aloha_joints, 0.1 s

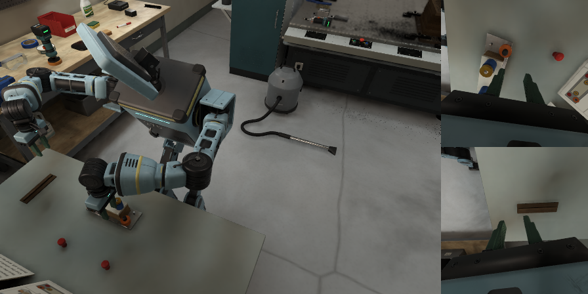R joints 141 69 -96 112 102 -100 -56, 446 -367 173, -1 0 -100, 99 17 -1, 37. L joints 127 18 -87 82 -84 94 -19, 558 53 142, 2 -4 -100, 99 11 2, 40. Torso joints 362. Base. Camera 894 610 994, -65 -27 -71, -39 92 1
[2.223, 0.306, -1.516, 1.425, -1.468, 1.635, -0.338, 0.36, 2.463, 1.212, -1.669, 1.960, 1.786, -1.751, -0.980, 0.34, 0.362, 0.000, 0.000, 0.000]

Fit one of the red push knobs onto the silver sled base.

[2.207, 0.294, -1.526, 1.253, -1.491, 1.594, -0.352, 0.36, 2.464, 1.212, -1.668, 1.959, 1.787, -1.752, -0.980, 0.34, 0.361, 0.000, 0.000, 0.000]
